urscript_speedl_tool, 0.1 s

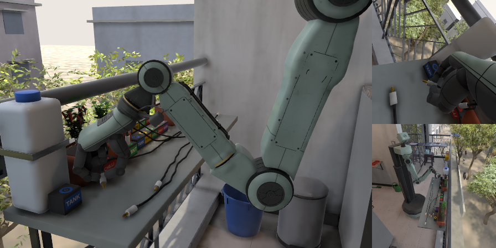R -188 312 614, -4 99 12, -97 -1 -23, 0, tips 23 42 129, 26 68 131, 8 54 75, -14 52 67. Base. Camera 371, 0 28 96, 100 0 0

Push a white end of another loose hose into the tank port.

speedl(in_tool([0.003, 0.052, -0.043, -0.09, -0.61, -0.39]), a=5)
rq_move(255)
set_thumb([0.000, 0.000, 0.000])
set_index([0.000, 0.000, 0.000])
set_middle([0.000, 0.000, 0.000])
set_ring([0.000, 0.000, 0.000])
set_base([0.000, 0.000, 0.00])
